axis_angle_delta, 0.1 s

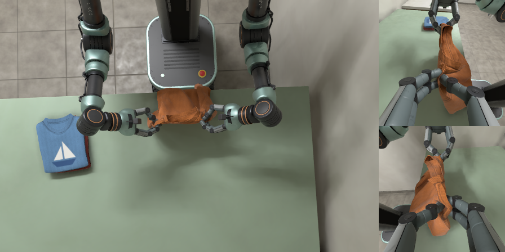R 484 -97 167, 0 77 -64, 100 0 0, 0, tips 0 -3 141, 12 8 144, -12 8 144. L 483 76 167, 0 -77 -64, -100 0 1, 0, tips 0 4 142, 12 -8 145, -12 -8 145. Base. Camera 568 10 1215, -6 1 -100, 5 100 1

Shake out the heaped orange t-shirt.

right position: 2.4 0.0 -1.3; rotation: -1.00 -0.06 0.01 2.0; thumb: 0.0 1.4 -0.8; index: 0.0 -1.2 -0.6; middle: 0.0 -1.3 -0.6
left position: 2.4 0.0 -1.4; rotation: 1.00 -0.01 -0.01 2.0; thumb: 0.0 -1.7 -1.0; index: 0.0 1.4 -0.7; middle: 0.0 1.5 -0.7
base: 0.0 0.0 0.0
